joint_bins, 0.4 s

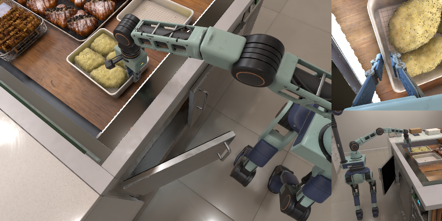R joints 74 66 -13 39 11 65 102, 167 -731 843, 0 -20 -98, -7 -98 20, 20. Torso joints 276. Camera 458 -299 1577, -30 -29 -91, -58 81 -7

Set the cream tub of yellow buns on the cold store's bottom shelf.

129 133 128 122 129 129 128 36 128
